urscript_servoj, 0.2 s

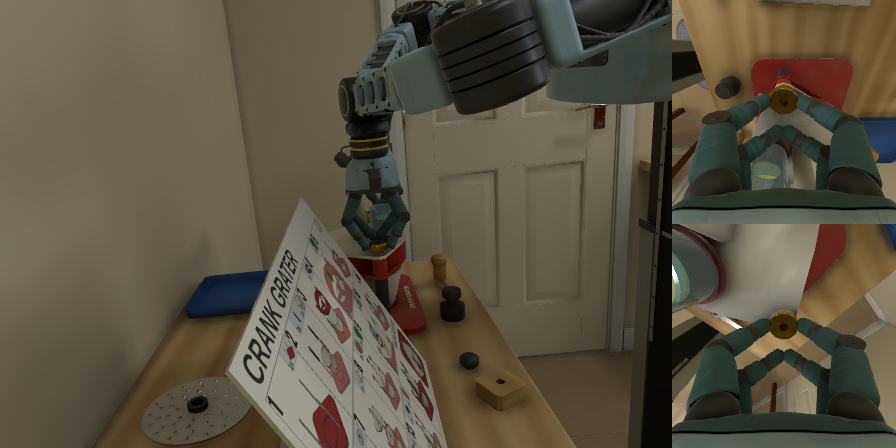R joints 96 45 -118 112 -95 66 -66, 421 -171 158, 0 0 -100, 68 -73 0, 24, tips 19 -20 131, 19 20 131, -19 6 126, -19 -6 126. L joints 74 18 -91 92 -106 84 74, 436 11 158, 0 0 -100, 100 -1 0, 23, tips 18 19 131, 19 -20 131, -19 -7 127, -19 6 126. Torso joints 806. Base. Camera 485 810 414, 2 -96 -27, -99 1 -10
servoj([1.6794, 0.7908, -2.0618, 1.9548, -1.6657, 1.1569, -1.1576]) # right
rq_move(201) # right
set_thumb([0.019, -0.020, 0.131]) # right
set_index([0.019, 0.020, 0.131]) # right
set_middle([-0.019, 0.006, 0.126]) # right
set_ring([-0.019, -0.006, 0.126]) # right
servoj([1.2891, 0.3219, -1.5969, 1.6128, -1.8469, 1.4675, 1.2943]) # left
rq_move(202) # left
set_thumb([0.018, 0.019, 0.131]) # left
set_index([0.019, -0.020, 0.131]) # left
set_middle([-0.019, -0.007, 0.127]) # left
set_ring([-0.019, 0.006, 0.126]) # left
set_torso([0.806])
set_base([0.000, 0.000, 0.0000])

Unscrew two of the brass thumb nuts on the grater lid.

servoj([1.6903, 0.7853, -2.0756, 1.9136, -1.6378, 1.1421, -1.8914]) # right
rq_move(234) # right
set_thumb([0.018, -0.005, 0.126]) # right
set_index([0.019, 0.000, 0.123]) # right
set_middle([-0.019, 0.001, 0.124]) # right
set_ring([-0.019, -0.001, 0.124]) # right
servoj([1.2493, 0.3211, -1.5417, 1.5714, -1.8777, 1.4984, 1.9231]) # left
rq_move(236) # left
set_thumb([0.018, 0.005, 0.126]) # left
set_index([0.019, 0.001, 0.123]) # left
set_middle([-0.019, -0.002, 0.125]) # left
set_ring([-0.019, 0.001, 0.124]) # left
set_torso([0.807])
set_base([0.000, 0.000, 0.0001])
